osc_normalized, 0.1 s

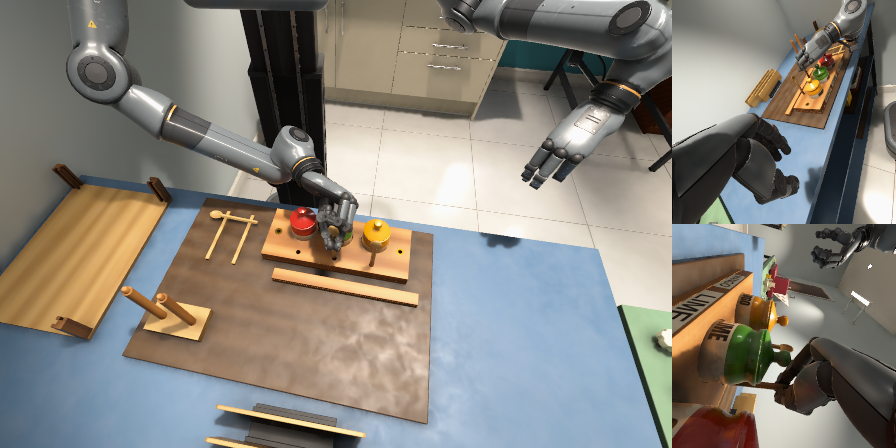R 489 169 120, 93 -4 -37, 16 94 31, 0, tips 15 39 123, 24 49 125, 6 44 67, -13 41 60. L 355 550 189, 0 1 -100, -72 70 1, 32, tips 17 -23 123, 26 -71 124, 6 -71 124, -13 -40 66. Base. Camera 785 184 631, -55 -2 -83, -4 100 0

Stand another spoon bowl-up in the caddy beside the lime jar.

[0.003, -0.004, -0.001, 0.000, 0.000, 0.000, 0.99, 0.000, 0.000, 0.000, 0.000, 0.000, 0.000, 0.000, 0.000, 0.000, 0.000, 0.000, 0.000, 0.000, 0.000, 0.000, 0.000, 0.000, 0.000, 0.34, 0.000, 0.000, 0.000, 0.000, 0.000, 0.000, 0.000, 0.000, 0.000, 0.000, 0.000, 0.000, 0.000, 0.000, 0.000]
